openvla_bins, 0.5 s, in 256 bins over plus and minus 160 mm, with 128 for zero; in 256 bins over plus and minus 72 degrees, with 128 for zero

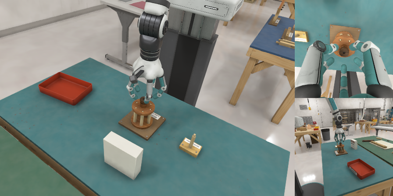R -8 -16 754, -10 77 63, -16 -64 75, 56, tips 0 -35 147, 34 -11 147, 21 29 147, -21 29 147, -34 -11 147. Camera 617, 10 -77 -63

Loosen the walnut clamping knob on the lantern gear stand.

126 141 138 124 155 150 19 128 145 123 108 134 120 116 112 120 140 112 120 148 135 120
